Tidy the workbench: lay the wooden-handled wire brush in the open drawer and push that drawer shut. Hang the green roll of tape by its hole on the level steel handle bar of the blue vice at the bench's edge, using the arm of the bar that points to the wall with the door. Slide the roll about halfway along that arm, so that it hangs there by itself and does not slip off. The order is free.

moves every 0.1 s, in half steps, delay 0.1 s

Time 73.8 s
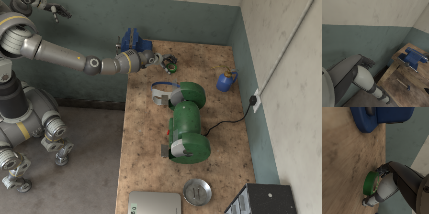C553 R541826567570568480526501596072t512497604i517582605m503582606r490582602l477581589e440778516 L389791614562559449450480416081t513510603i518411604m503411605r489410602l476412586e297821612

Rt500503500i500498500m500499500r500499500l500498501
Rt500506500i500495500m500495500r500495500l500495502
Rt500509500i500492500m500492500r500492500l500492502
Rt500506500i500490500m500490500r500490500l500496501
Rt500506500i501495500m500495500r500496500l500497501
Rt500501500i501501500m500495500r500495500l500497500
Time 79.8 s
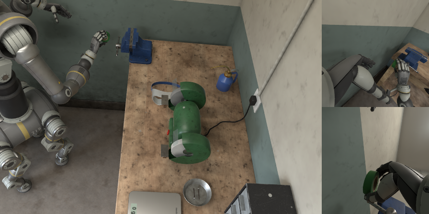C553 R445816612571499570483403516054t513507604i517575605m504573605r490568602l477569591e402816500 L389791614562559449450480416081t513510603i518411604m503411605r489410602l476412586e297821612

R544512551520494496500
R556506528512496497500
R563502509
R560502501
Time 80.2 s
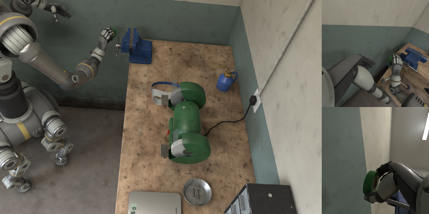C553 R455818622568486572479402501054t513507604i517575605m504573605r490568602l477569591e407814521 L389791614562559449450480416081t513510603i518411604m503411605r489410602l476412586e297821612

R552502498t500523497
R542502499
R524500500
hold
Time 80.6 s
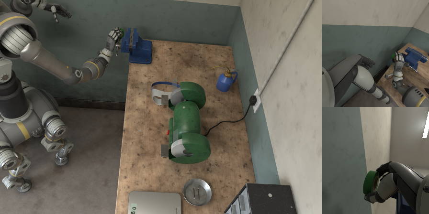C553 R465818622568487572479402501054t513507604i517575605m504573605r490568602l477569591e411811527 L389791614562559449450480416081t513510603i518411604m503411605r489410602l476412586e297821612

hold
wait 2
R499500488
R498500476
R500502470502502500500
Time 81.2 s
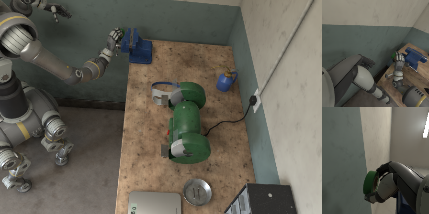C553 R465818621568487572479402502054t512507604i517575605m504573605r490568602l477569591e412810526 L389791614562559449450480416081t513510603i518411604m503411605r489410602l476412586e297821612

R500502470
R498502470
R497498468e494504470
R499502468e494504470
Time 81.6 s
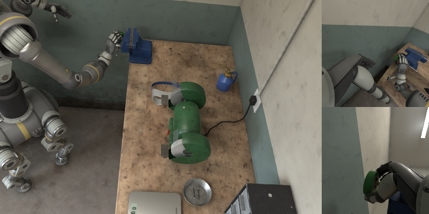C553 R464818615569486571479402501054t512507604i517575605m504573605r490568602l477569591e412811519 L389791615562559449450480416081t513510603i518411604m503411605r489410602l476412586e297821612

R502502470502500500500
R500506474
R498508480
R497512488
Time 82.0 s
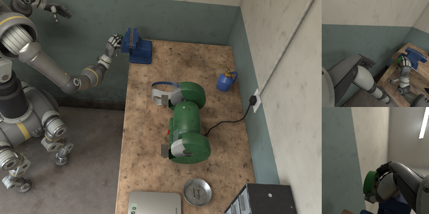C553 R465819608569486571479402501054t512507604i517575605m504573605r490568602l477569591e411812514 L389791614562559449450480416081t513510603i518411604m503411605r489410602l476412586e297821612

R500512496
R500508500
hold
Rt502523497
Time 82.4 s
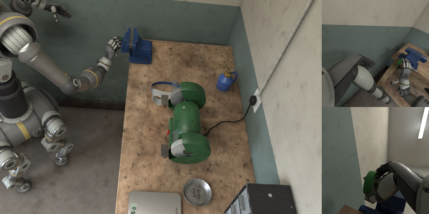C553 R464821606569486571479402500054t512507604i517575605m504573605r490568602l477569591e411812513 L389791614562559449450480416081t513510603i518411604m503411605r489410602l476412586e297821612

R500502502
hold
hold
Rt501518499i499488500m500494500
Rt500506500i500496500m500498500
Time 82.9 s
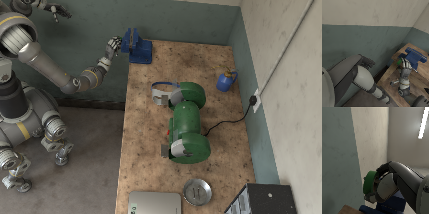C553 R464821607569486571479402500054t513507604i517575605m504573605r490568602l476570591e411812514 L389791614562559449450480416081t513510603i518411604m503411605r489410602l476412586e297821612

Rt500499500i500501500m500501500l500501500
Rr500501500
Ri500501500m500501500r500502500l500501500
Rt500499500m500501500l500501500
Rt500497500i500503500m500503500r500504500l501503500
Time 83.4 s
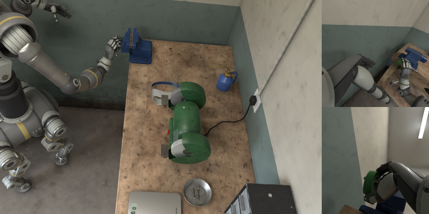C553 R464821607569486571479402500059t513505604i518577605m503575605r490569602l476571591e410812514 L389791614562559449450480416081t513510603i518411604m503411605r489410602l476412586e297821612

R500500500t500492500i500506500m500506500r500509500l501507499
Rt500491500i500508500m500509500r500513500l501512496
Rt500492500i500506500r500511500l501511495
Rt500497500i500502500l502508496
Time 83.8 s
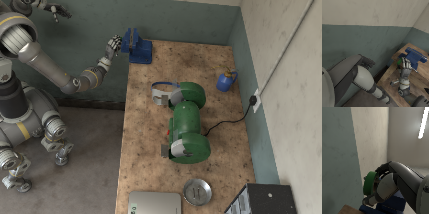C553 R464821607569486571479402500074t513497604i518584605m503582605r490580603l476581589e410812514 L389791614562559449450480416081t513510603i518411604m503411605r489410602l476412586e297821612

Ri500499500m500501500l501502499
R498500500t500499500i500500501m500502500r500503500l500500501
R484502499t500496500i500503500m500503500r500505500l499500500
R468504501m500503500
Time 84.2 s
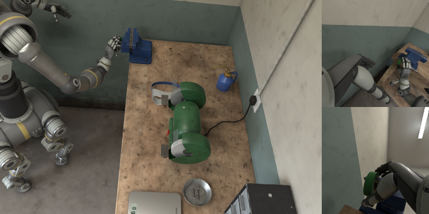C553 R464821607569486571479402500079t512494604i518586605m503585605r490585603l477586587e410812514 L389791614562559449450480416081t513510603i518411604m503411605r489410602l476412586e297821612

R454508500
R444508498
R439506493
R435504487
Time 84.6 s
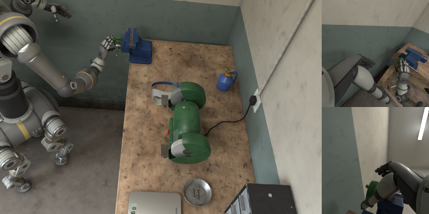C553 R453822606569486571479402500081t512491604i518586605m503587605r490588603l477584588e407814510 L389791614562559449450480416081t513510603i518411604m503411605r489410602l476412586e297821612

R426504476
R415502467e460514449
R415502463
R423500466
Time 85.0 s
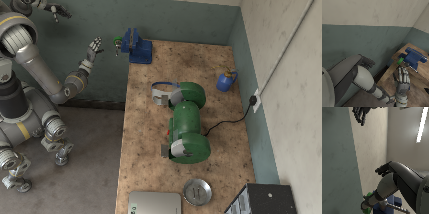C553 R436823601569486571480402500081t512491604i518586605m503587605r490588603l477584588e400817501 L389791614562559449450480416081t513510603i518411604m503411605r489410602l476412586e297821612

R442500475
R463500483
R481500491
hold
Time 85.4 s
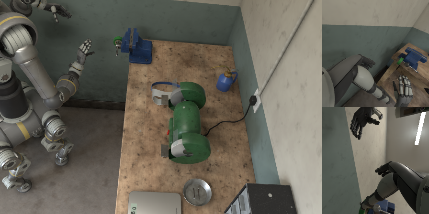C553 R425823595569486571479402500081t512491604i518586605m503587605r490588603l477584588e394818494 L389791614562559449450480416081t513510603i518411604m503411605r489410602l476412586e297821612

hold
hold
hold
hold
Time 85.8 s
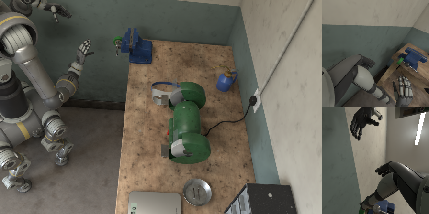C553 R425823595569486571479402500081t512491604i518586605m503587605r490588603l477584588e394818493 L389791614562559449450480416081t513510603i518411604m503411605r489410602l476412586e297821612

hold
hold
hold
hold
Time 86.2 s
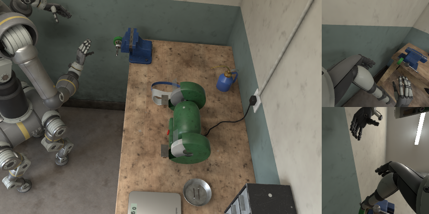C553 R425823595569486571479402500081t512491604i518586605m503587605r490588603l477584588e394818493 L389791614562559449450480416081t513510603i518411604m503411605r489410602l476412586e297821612

done
